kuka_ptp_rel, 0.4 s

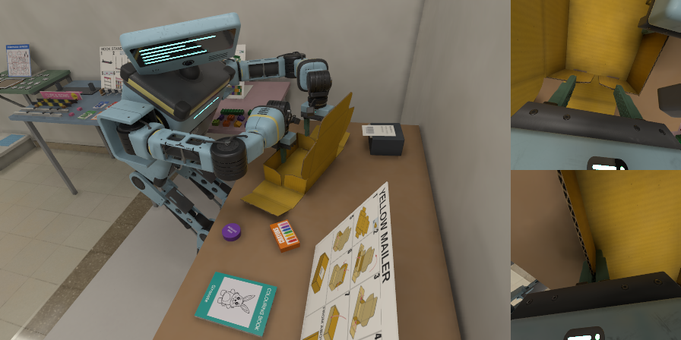R joints 120 5 -91 97 86 -89 14, 434 56 20, 1 0 -100, 98 -21 1, 3. L joints 120 35 -80 96 90 -95 -42, 541 151 87, 0 -8 -100, -97 23 -2, 70. Torso joints 306. Base. Camera 814 -810 720, -40 68 -62, 90 42 -12

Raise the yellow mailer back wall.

R: PTP_REL {A1 -0.01, A2 -0.02, A3 0.00, A4 -0.12, A5 0.02, A6 0.00, A7 -0.10}
R: GRIP(0.0)
L: PTP_REL {A1 -0.46, A2 -0.88, A3 -0.16, A4 0.13, A5 -0.46, A6 0.37, A7 0.94}
L: GRIP(70.4)
